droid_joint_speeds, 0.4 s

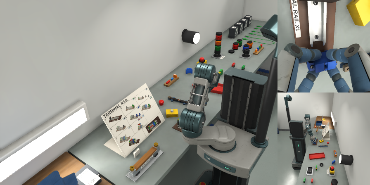R joints 55 115 32 108 -26 35 -21, -208 -328 853, 1 -36 -93, -69 -68 25, 21, tips 0 -20 155, 20 0 156, 0 20 155, -20 0 156. Torso joints 569. Base. Camera 1097 422 2015, -59 -58 -56, -66 75 -9

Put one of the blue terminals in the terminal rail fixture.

[0.11, -0.10, 0.05, -0.10, -0.05, 0.20, 0.08, 0.96, 0.000, 0.000, 0.000, 0.000, 0.000, 0.000, 0.000, 0.000, 0.000, 0.000, 0.000, 0.000, 0.000, -0.001, 0.000, -0.002]
